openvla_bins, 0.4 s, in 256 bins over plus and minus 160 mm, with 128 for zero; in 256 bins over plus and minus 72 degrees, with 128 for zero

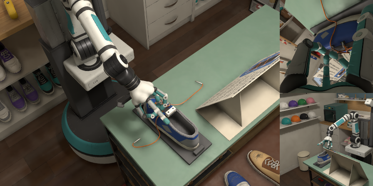R 76 71 1150, 64 66 38, 63 -74 23, 13, tips 0 -14 132, 111 -35 131, 12 10 133, -8 12 132, -111 -36 131. Base. Camera 1114, -8 -58 -81

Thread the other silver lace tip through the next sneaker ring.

80 163 118 145 108 143 20 128 128 128 128 128 128 125 129 128 128 128 128 128 128 128 128 128 128
